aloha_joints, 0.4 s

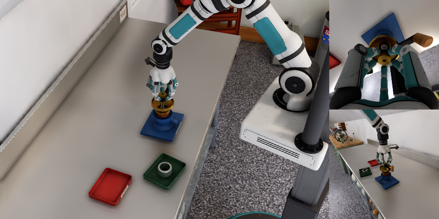R joints -7 35 105 0 40 168, 581 62 186, -1 0 -100, -95 -32 1, 42, tips 0 -29 147, 27 -9 147, 17 24 146, -17 23 146, -28 -9 146. Torso joints 893. Base. Camera -194 1241 1335, 41 -63 -66, -84 -55 0
[-0.115, 0.618, 1.833, 0.003, 0.694, 2.926, 0.27, 0.000, -0.029, 0.147, 0.027, -0.009, 0.147, 0.017, 0.024, 0.146, -0.017, 0.023, 0.146, -0.028, -0.009, 0.146, 0.893, 0.000, 0.000, 0.000]

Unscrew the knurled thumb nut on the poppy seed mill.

[-0.114, 0.617, 1.836, 0.006, 0.688, 2.892, 0.21, 0.000, -0.023, 0.147, 0.022, -0.007, 0.147, 0.015, 0.021, 0.146, -0.015, 0.020, 0.146, -0.024, -0.008, 0.146, 0.893, 0.000, 0.000, 0.000]
